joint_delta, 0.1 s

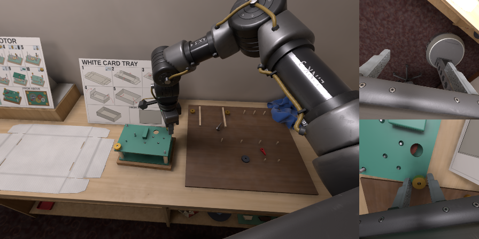R joints 104 8 -126 89 -56 15 -100, 552 -109 115, 0 0 -100, 100 1 0, 32. L joints 4 123 4 139 -68 27 145, 295 459 311, 0 0 -100, 0 -100 0, 110. Torso joints 756. Base. Head -17 48. Camera 125 -22 650, 64 -19 -75, -29 -96 0

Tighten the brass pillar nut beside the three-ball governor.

R504495490500510504209500 L499500500500500499500500 B500500500 E500500
